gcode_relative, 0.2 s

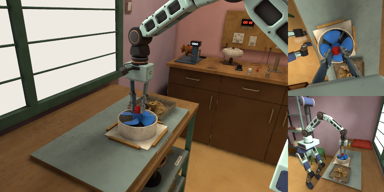R 605 71 135, 0 0 -100, 98 22 0, 31. Base. Camera 93 664 510, 58 -71 -39, -76 -64 4

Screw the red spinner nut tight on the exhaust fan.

G91 G1 X0.0 Y0.0 Z0.0 A-0.3 B-0.2 C-22.3 S20.9
